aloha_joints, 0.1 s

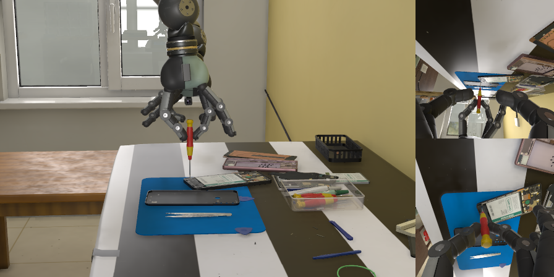R joints 95 -18 -119 100 -67 -3 -158, 339 97 801, 9 -10 -99, 99 8 8, 5, tips 0 -13 144, 23 78 145, 0 11 146, -23 78 145. L joints 74 81 -117 112 -31 24 -64, 348 270 788, 0 -71 -71, 100 0 0, 29, tips 0 24 129, 23 -102 129, 0 -23 131, -23 -103 129. Torso joints 726. Base. Camera 321 -1054 1051, 4 97 -22, 100 -4 0
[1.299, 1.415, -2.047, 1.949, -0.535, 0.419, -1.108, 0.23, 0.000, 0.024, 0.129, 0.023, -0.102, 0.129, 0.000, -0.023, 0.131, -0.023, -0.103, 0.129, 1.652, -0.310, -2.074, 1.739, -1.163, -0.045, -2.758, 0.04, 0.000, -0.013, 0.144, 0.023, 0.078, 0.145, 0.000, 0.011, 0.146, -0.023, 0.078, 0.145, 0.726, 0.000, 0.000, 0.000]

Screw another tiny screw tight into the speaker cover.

[1.300, 1.415, -2.046, 1.948, -0.536, 0.420, -1.108, 0.23, 0.000, 0.024, 0.129, 0.023, -0.102, 0.130, 0.000, -0.023, 0.131, -0.023, -0.103, 0.129, 1.648, -0.311, -2.079, 1.736, -1.160, -0.047, -2.760, 0.00, 0.000, 0.006, 0.136, 0.023, 0.078, 0.145, 0.000, -0.019, 0.129, -0.023, 0.078, 0.145, 0.726, 0.000, 0.000, 0.000]
